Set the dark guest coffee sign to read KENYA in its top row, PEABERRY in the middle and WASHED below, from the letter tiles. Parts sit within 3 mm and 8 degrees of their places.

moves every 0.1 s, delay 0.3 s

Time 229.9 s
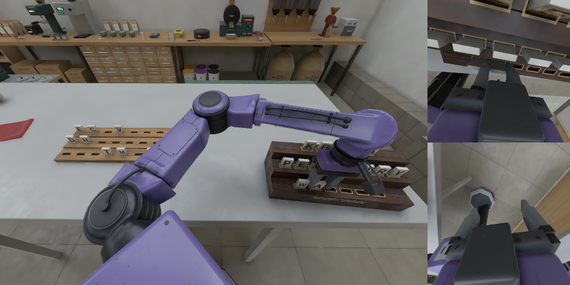C546 R655542205500600500558500418094e594526164 L575606311500600500599500490037e495558337 E545546

L498477501500499500500e499489498
L496462502e495479497
L486454506500499500506e488474500
L473455512500499500500e475475506
L459465518500499500500e461481514
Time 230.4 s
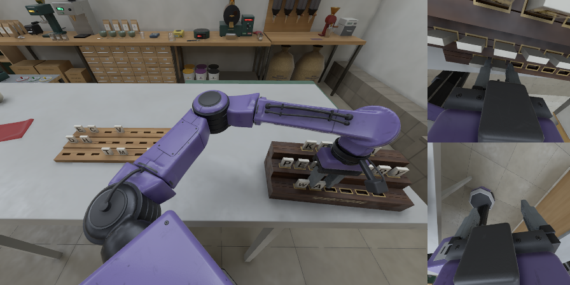C546 R655542205500600500558500418094e594526164 L575603311500600500600500490036e495557336 E545546

L448479524e451490519
L442492527500499501500e444499521
L440502528500499501500e441506519
L440508527500499501500e440509515
L440512526500499501500e438515512
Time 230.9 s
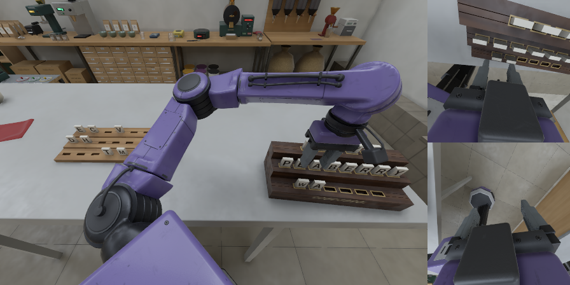C546 R655542205500600500558500418094e594526164 L562585317501600500600499492042e482548340 E545546

L441516525e438519508
L442519526500499501500e440521503
L442522526e440521497
L443524526500498502500e440524493
L443523525
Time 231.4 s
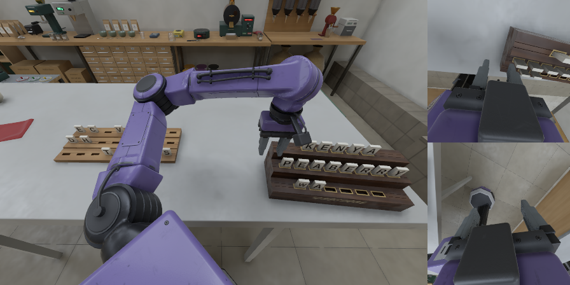C546 R655542205500600500558500418094e594526164 L535588329501600501600499493042e455553347 E545546

L442520525
L441517526499499501500
L440513526
L440509526500499501500
L439506526500499501500
